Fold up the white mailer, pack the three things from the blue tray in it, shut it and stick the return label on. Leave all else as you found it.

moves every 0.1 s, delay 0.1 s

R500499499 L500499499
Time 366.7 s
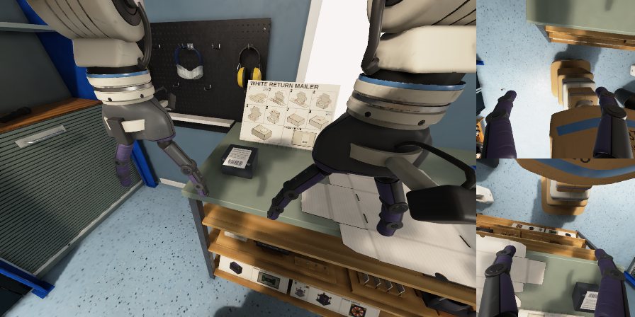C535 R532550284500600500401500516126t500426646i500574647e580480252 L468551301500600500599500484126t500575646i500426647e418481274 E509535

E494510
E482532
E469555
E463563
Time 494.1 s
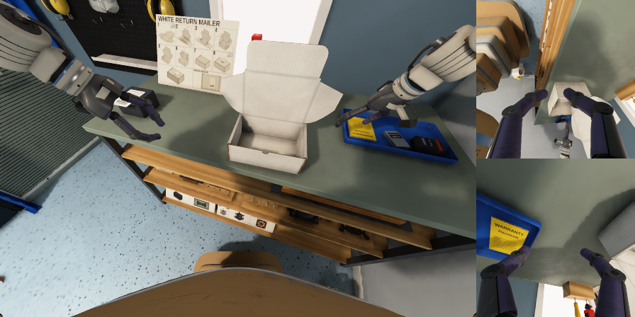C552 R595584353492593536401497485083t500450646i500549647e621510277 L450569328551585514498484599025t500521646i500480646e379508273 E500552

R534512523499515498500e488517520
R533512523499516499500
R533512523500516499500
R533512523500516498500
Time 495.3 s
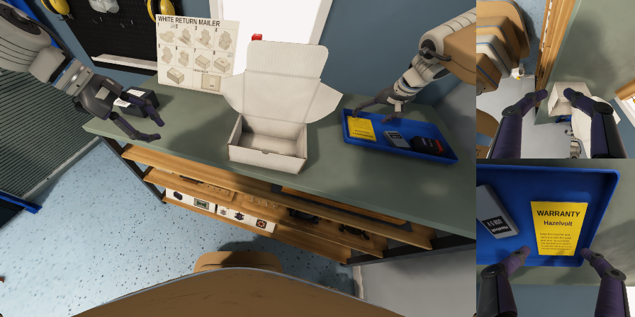C552 R625595374511594532405500532083t500450646i500549647e600526298 L450568328551585514498484599025t500521646i500480646e378508273 E500552

hold
hold
R498499496
R498499495
hold
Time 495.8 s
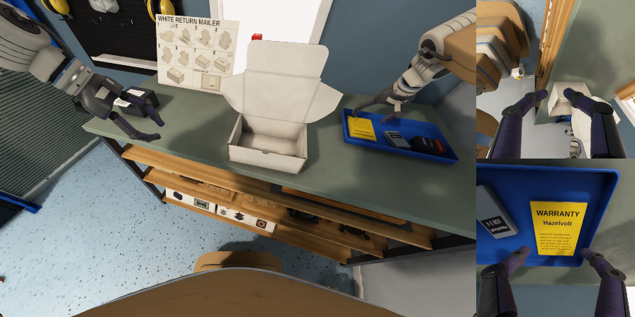C552 R625595373511594532405500532083t500450646i500549647e601526297 L450568328551585514498484599025t500521646i500480646e379508272 E500552

hold
R499511497
R500523497
R501523497500499500500
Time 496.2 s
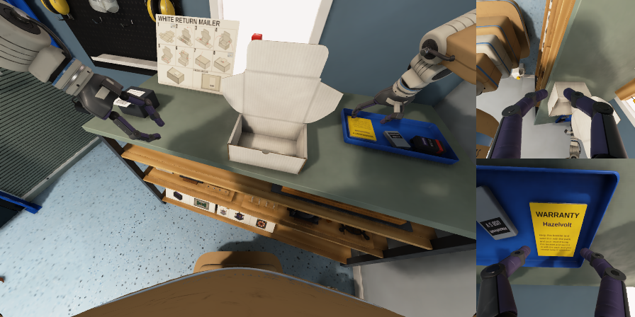C552 R625597373511594532405500532083t500450646i500549647e602526297 L450568328551585514498484599025t500521646i500480646e379508273 E500552

R500516497
R499508497
hold
hold
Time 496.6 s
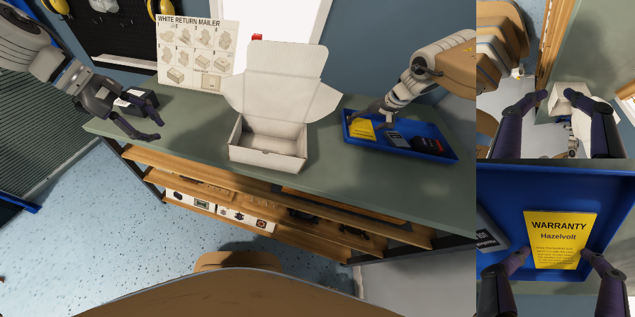C552 R625604373510594533405499531082t500450646i500549646e604530297 L450568328551585514498484599025t500521646i500480646e379508273 E500552

R499502497499500499500
hold
Ri500502501
Rt500507500i500494501
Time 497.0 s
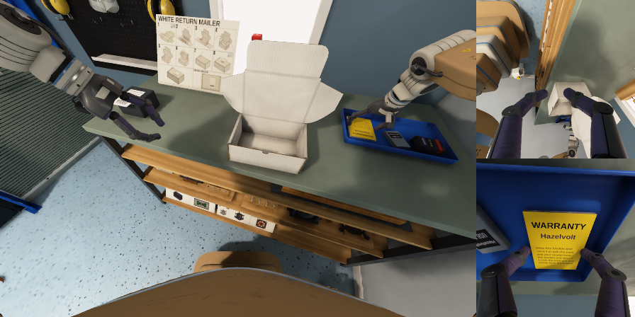C552 R625604373510594533405499531082t500450646i500549646e604530297 L450568328551585514498484599025t500521646i500480646e379508273 E500552

R500500497t500513500i500487501
R500498497t500511500i500488500
Rt500499500i500496500
R500499496t500499500i500494500
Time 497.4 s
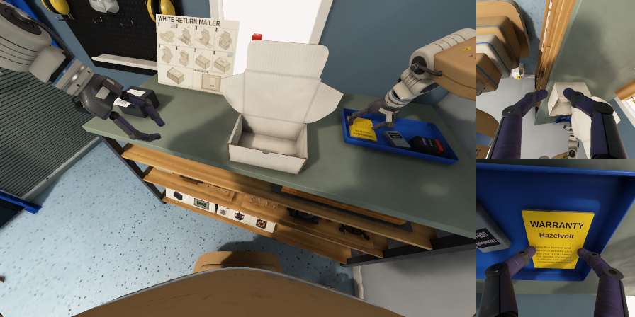C552 R625604373510594532405500531068t500459646i500544647e603530297 L450568328551585514498484599025t500521646i500480646e379508273 E500552

R500499496t500502499i500490499
hold
hold
Rt500504500
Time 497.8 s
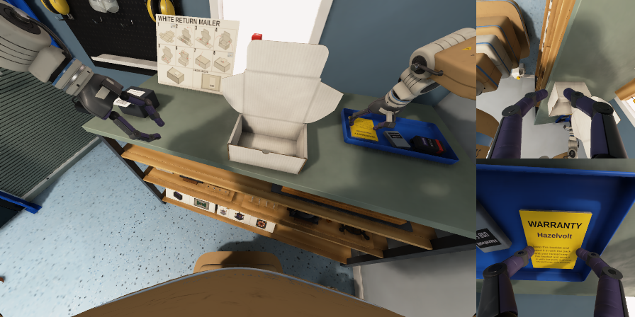C552 R625604373511594532405500531068t500457646i500541646e603530297 L450568328551585514498484599025t500521646i500480646e379508273 E500552

hold
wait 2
R499485497
R498471495
R490466487500497500500
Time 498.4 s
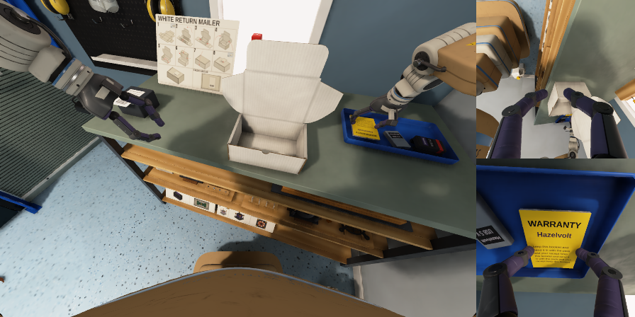C552 R625600373511594532405500531068t500456646i500541646e603529297 L450568328551585514498484599025t500521646i500480646e378508272 E500552

R481469476500493500500
R475477467500490500500
R471483462500488500500
R468486461500488501500e525489473
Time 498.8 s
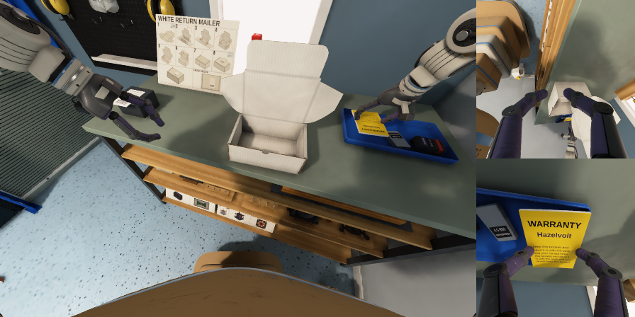C552 R616589362508594534402501520068t500456646i500541646e615519287 L450568328551585514498484599025t500521646i500480646e378508273 E500552

R467487461499488501500e517486476
R467487460498487501500e513487479
R468487460499487501500e509486481
R467487460499487501500e508488482
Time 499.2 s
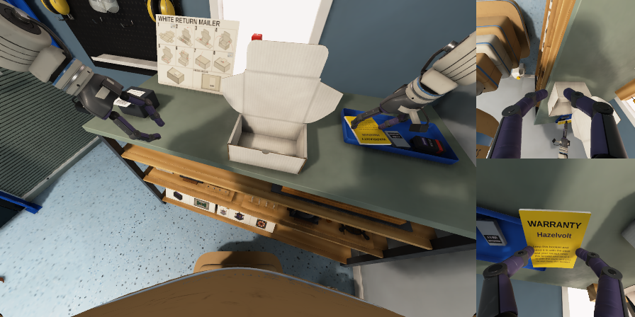C552 R602583346501594535400501501068t500456646i500541646e625514275 L450568328551585514499484599025t500521646i500480646e379508273 E500552

R468488460498487501500e505491486
R467488462498487500500e502488488
R466488465499486500500e499487491
R465490475499484501500e496490498
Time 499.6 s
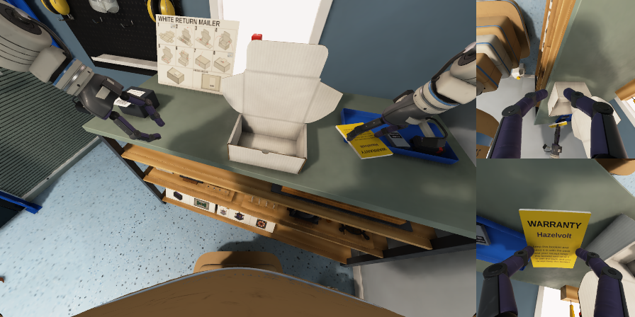C552 R588578330495594535402501482068t500456646i500541646e628509267 L450568328551585514499484599025t500521646i500480646e378508273 E500552

R466495488498483501500e492493507
R467498499499482501500e486494514
R469499507499482501500
R471500510499482501500
